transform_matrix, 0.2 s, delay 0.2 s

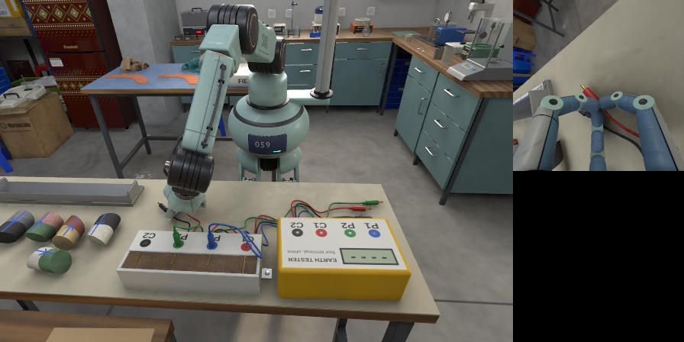R 470 -215 16, -52 -35 -78, 64 44 -63, 2, tips 0 -7 131, 8 4 134, -10 4 133. Base. Camera 1052 30 516, -83 -6 -56, -6 100 -3
matrix: -0.560 0.644 -0.522 0.470 0.828 0.438 -0.348 -0.215 0.005 -0.627 -0.779 0.016; gripper: 0.002; thumb: 0.000 -0.007 0.131; index: 0.008 0.004 0.134; middle: -0.010 0.004 0.133
base: 0.000 0.000 0.000

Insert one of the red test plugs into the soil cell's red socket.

matrix: -0.560 0.643 -0.523 0.470 0.829 0.438 -0.348 -0.215 0.005 -0.628 -0.778 0.043; gripper: 0.000; thumb: 0.000 -0.006 0.131; index: 0.002 0.001 0.130; middle: -0.004 0.002 0.130
